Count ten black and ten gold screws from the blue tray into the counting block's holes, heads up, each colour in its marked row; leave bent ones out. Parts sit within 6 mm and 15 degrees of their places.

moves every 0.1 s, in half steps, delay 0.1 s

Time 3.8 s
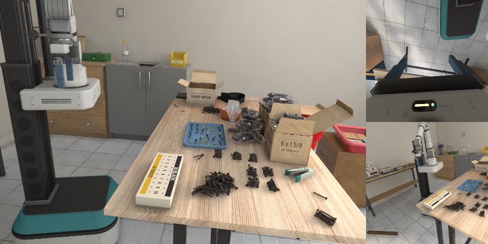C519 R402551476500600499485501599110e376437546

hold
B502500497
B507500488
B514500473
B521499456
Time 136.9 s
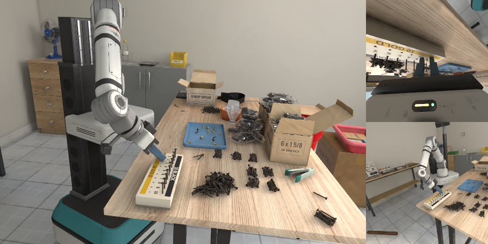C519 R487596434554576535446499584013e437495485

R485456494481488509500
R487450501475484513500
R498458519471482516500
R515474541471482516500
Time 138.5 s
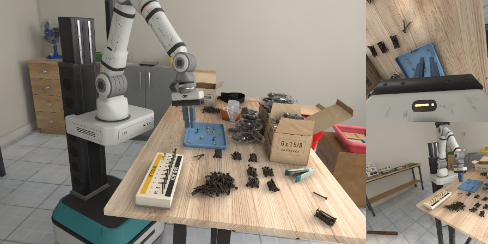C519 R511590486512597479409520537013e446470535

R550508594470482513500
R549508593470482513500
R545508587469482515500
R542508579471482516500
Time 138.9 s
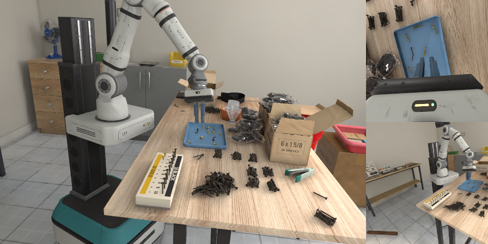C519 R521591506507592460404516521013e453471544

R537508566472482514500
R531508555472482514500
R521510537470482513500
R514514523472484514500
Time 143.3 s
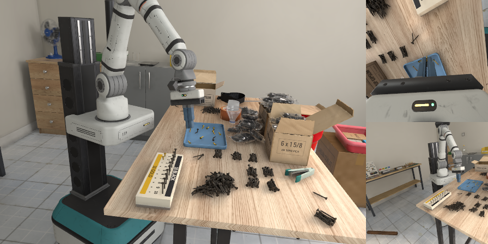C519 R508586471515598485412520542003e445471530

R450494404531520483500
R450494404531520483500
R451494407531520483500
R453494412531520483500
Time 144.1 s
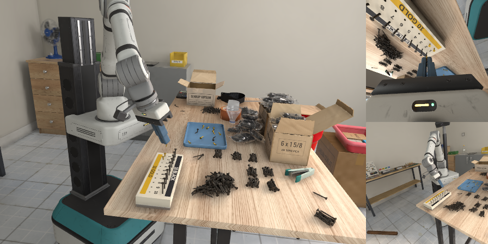C519 R489584434539590521432512573003e440485497

R489536480531520485500
R495536491525516487500
R498526499520512489500
R499512502511508494500
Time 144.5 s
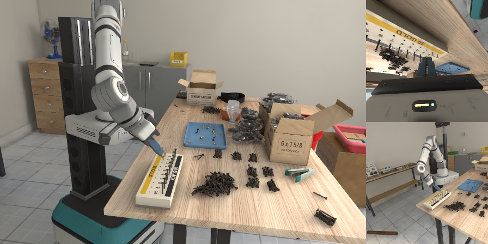C519 R487590429551579533444502583003e437494485

hold
R500498500500500500500
hold
R500500500
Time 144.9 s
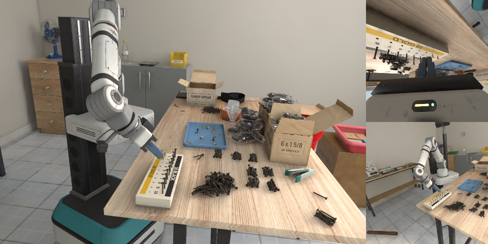C519 R487592429555576535447499585003e436496483

R502502501
R502506501502500501500
R500510500
R500512500
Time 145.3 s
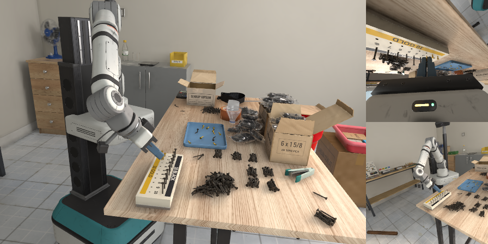C519 R487593429554576536446498584003e436497483

R500512500
R499514502
R499512502
R500510500
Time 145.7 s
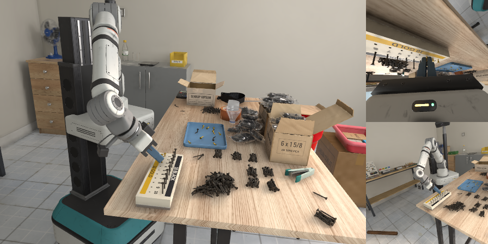C519 R487595429554576536446498584003e437498482

hold
hold
hold
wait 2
R500500500500500500510
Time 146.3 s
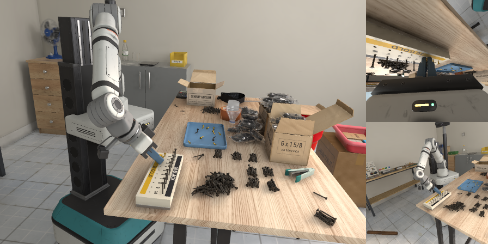C519 R487596429554576536446498584003e437498481

hold
hold
hold
R496492498497498501500
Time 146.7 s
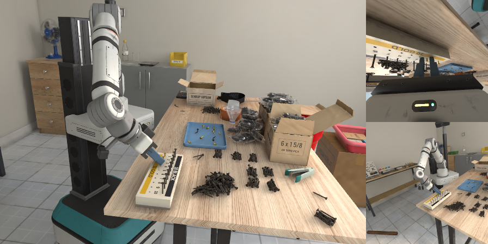C519 R487597429554576536446498584013e437498481

R491476496492494503500
R485460494486490507500
R485450494478486510500
R493454506473484512500
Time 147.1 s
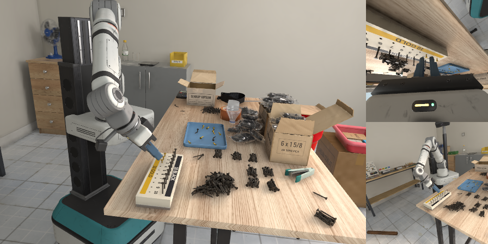C519 R485591428550580533442502582013e436496484

R506466527472482514500
R521482551472482514500
R536496568473482512500
R545504581473482512500
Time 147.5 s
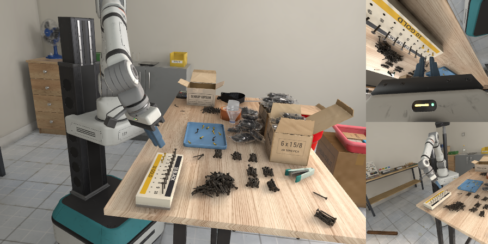C519 R487585434539590522432512572013e438486495

R547508586472482514500
R550508590472482514500
R550508590472482514500
R548508589472482514500
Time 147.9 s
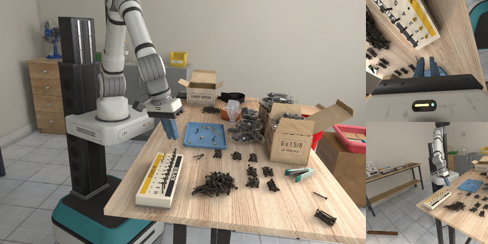C519 R497587452528596507422519559013e442477511

R548508589473482512500
R548508591473482512500
R550508590472482514500
R550508590472482514500
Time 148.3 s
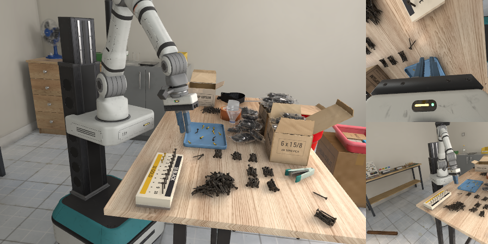C519 R507589471520598491413522544013e445472526

R548508589472482514500
R548508589473482512500
R550508590471482511500
R550508590471482511500
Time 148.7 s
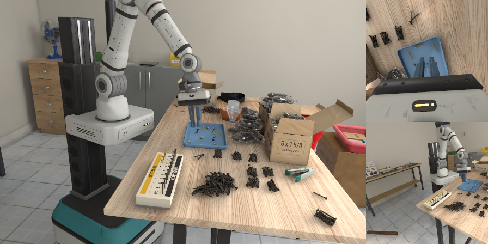C519 R517590490513596474406521528013e449471537

R551508588470482513500
R548506584472482514500
R546506579473482512500
R539506570473482512500
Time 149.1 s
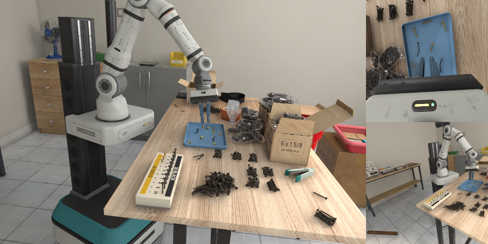C519 R527592508509589456402516511013e457472545

R533506558473482512500
R525508544473482512500
R516512529473482512500
R511516516474484510500
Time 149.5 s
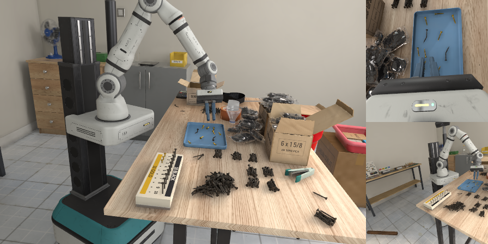C519 R533593519509580440400508496013e466476553

R506514507478488510500
R502510501486492507500
hold
hold
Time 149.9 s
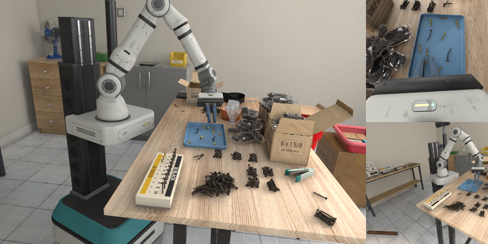C519 R534596520509571431401501487013e472480557

hold
R500502491
R499506482
R502514470
R504520465
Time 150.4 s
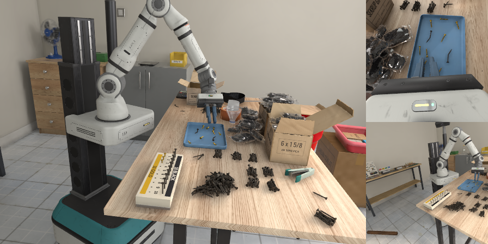C519 R534597519509572431401501488013e473480556

R504522465
R502522470
R502518481
R500512489
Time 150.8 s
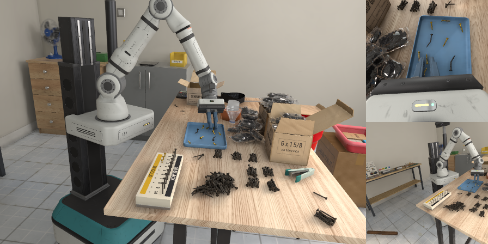C519 R534601512509572431401501488013e476482553

R500508496
hold
hold
hold
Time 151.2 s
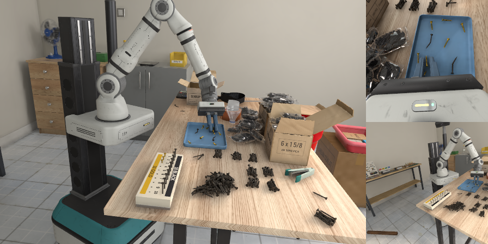C519 R535603510509572431401501488013e478484552

R500500500500500500488
hold
hold
hold
hold
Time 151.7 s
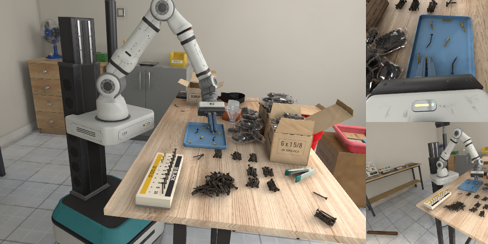C519 R534603510509572431401501488003e478484552

hold
R500484500503502497500
R498466499510508493500
R494446493519516486500
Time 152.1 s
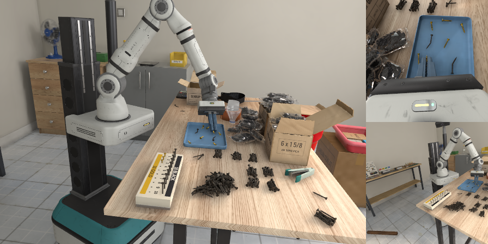C519 R535601511509573432401502489003e477483552

R489438484527522483500
R481442470530524482500
R471456452530524482500
R460474432530524482500
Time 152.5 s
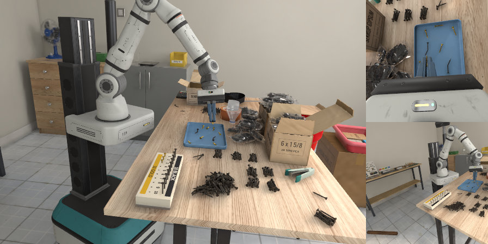C519 R532590506509583445401514505003e464475548

R451486417530524482500
R447492411528524482500
R448494410528524482500
R446494409528524482500
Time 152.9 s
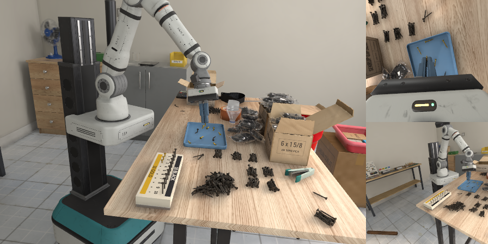C519 R522587489512591461406524526003e453471541

R447496407530524482500
R448496410530522482500
R448496410530522482500
R450494410528524482500
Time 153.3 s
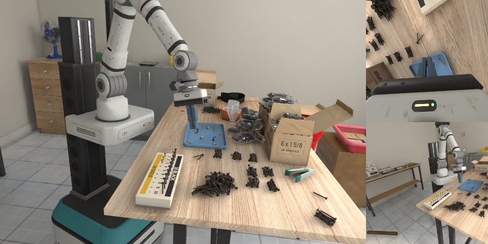C519 R512586470519596478416527546003e447471532

R450494410528524482500
R450494410528524482500
R449494408528524482500
R449494408528524482500
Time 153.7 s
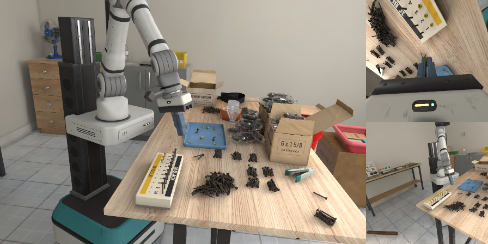C519 R501585451529596494429526566003e443474520

R449496412528522482500
R453496418528522482500
R459498425530524482500
R464504438530524482500
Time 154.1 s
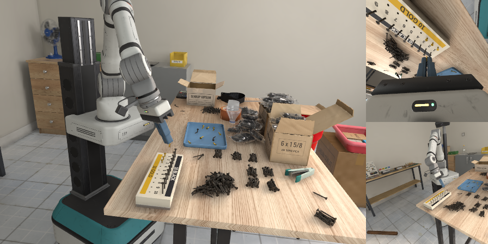C519 R491584433541591507444519581003e439480504

R471514452528524482500
R481528468528524482500
R490536483528524482500
R495534491524520484500
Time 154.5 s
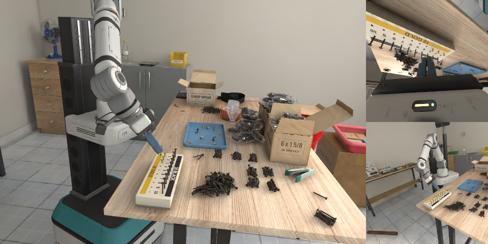C519 R486588424554582517461507592003e436489491

R498524499518516488500
hold
R501504503
R499500502500500500500
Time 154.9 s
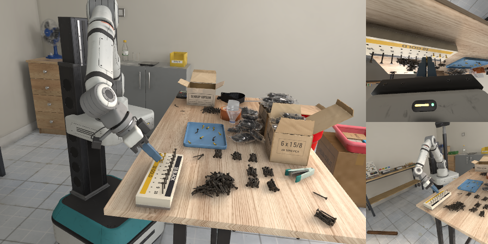C519 R486592423561576520470499595003e434493486

hold
hold
R502502501
R502506501
R500510500
